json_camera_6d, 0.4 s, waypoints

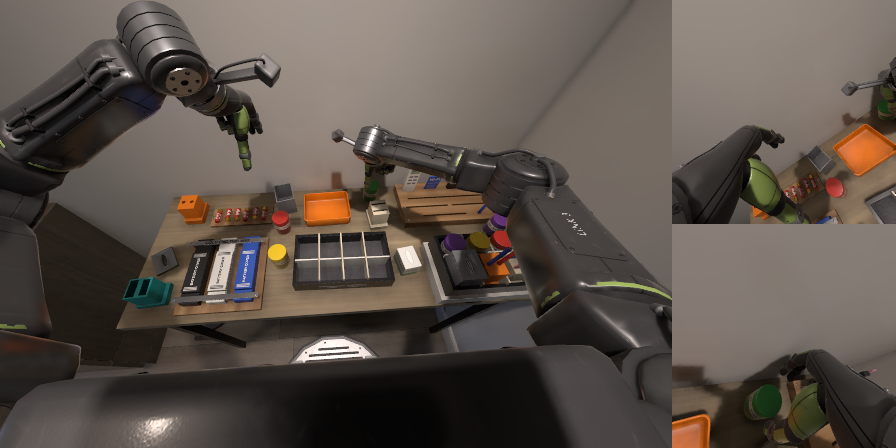R 123 -152 728, 0 56 83, 55 -69 46, 66, tips 15 6 124, 24 87 126, 6 87 126, -10 40 66, -21 39 60. L -176 -164 465, 0 56 83, 6 83 -56, 96, tips 15 12 123, 23 -106 124, 6 -106 125, -10 -40 67, -21 -39 59. Base. Head -3 56. Camera 620, 0 -56 -83
{"right": {"position": [0.123, -0.152, 0.728], "rotation": [-0.833, -0.460, 0.306, 0.553, -0.692, 0.465], "gripper": 0.066, "thumb": [0.015, 0.006, 0.124], "index": [0.024, 0.087, 0.126], "middle": [0.006, 0.087, 0.126], "ring": [-0.010, 0.040, 0.066], "little": [-0.021, 0.039, 0.060]}, "left": {"position": [-0.176, -0.164, 0.465], "rotation": [0.998, -0.049, 0.034, 0.060, 0.825, -0.561], "gripper": 0.096, "thumb": [0.015, 0.012, 0.123], "index": [0.023, -0.106, 0.124], "middle": [0.006, -0.106, 0.125], "ring": [-0.010, -0.040, 0.067], "little": [-0.021, -0.039, 0.059]}, "base": [0.000, 0.000, 0.000], "head": [-0.060, 0.973]}

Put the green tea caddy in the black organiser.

{"right": {"position": [0.121, -0.132, 0.760], "rotation": [-0.828, -0.462, 0.318, 0.561, -0.687, 0.462], "gripper": 0.066, "thumb": [0.015, 0.006, 0.125], "index": [0.024, 0.087, 0.125], "middle": [0.006, 0.087, 0.126], "ring": [-0.010, 0.040, 0.065], "little": [-0.021, 0.039, 0.060]}, "left": {"position": [-0.176, -0.164, 0.465], "rotation": [0.998, -0.050, 0.033, 0.060, 0.825, -0.561], "gripper": 0.096, "thumb": [0.015, 0.012, 0.123], "index": [0.023, -0.106, 0.124], "middle": [0.006, -0.106, 0.125], "ring": [-0.010, -0.040, 0.067], "little": [-0.021, -0.039, 0.059]}, "base": [0.000, 0.000, 0.000], "head": [-0.060, 0.971]}
